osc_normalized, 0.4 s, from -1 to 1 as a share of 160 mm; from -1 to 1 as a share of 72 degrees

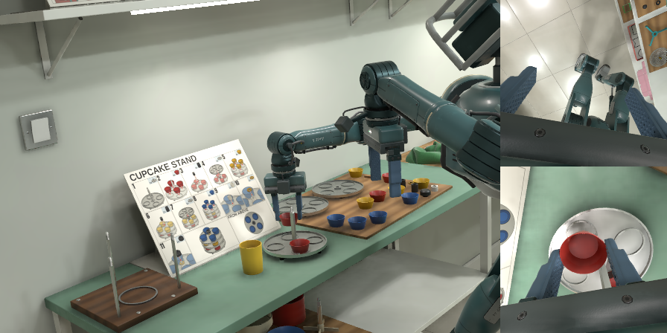R 560 -181 81, -1 0 -100, -100 5 1, 51. L 311 269 302, 0 0 -100, 26 -97 0, 110. Base. Camera 366 1520 689, 16 -95 -26, -98 -14 -10

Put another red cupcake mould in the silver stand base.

[0.014, 0.008, -0.025, 0.000, 0.000, 0.000, 0.18, 0.000, 0.000, 0.000, 0.000, 0.000, 0.000, -1.00, 0.000, 0.000, 0.000]
